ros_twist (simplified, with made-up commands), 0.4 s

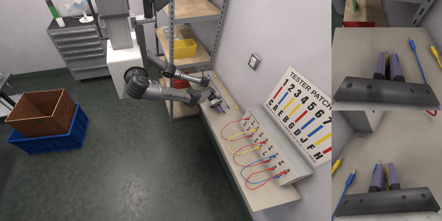R 640 -173 22, 32 -82 -47, -93 -37 0, 11. L 640 241 22, 24 85 -47, 96 -27 0, 11. Base. Camera 66 -865 1004, 12 63 -77, 98 -21 -3

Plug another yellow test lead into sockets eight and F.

right_twist: {linear: {x: -0.011, y: 0.005, z: 0.122}, angular: {x: 0.01, y: -0.01, z: 0.21}}
right_gripper: {position: 0.000}
left_twist: {linear: {x: -0.018, y: -0.014, z: 0.123}, angular: {x: 0.00, y: 0.00, z: -0.15}}
left_gripper: {position: 0.000}
cmd_vel: {linear: {x: 0.000, y: 0.000}, angular: {z: 0.000}}
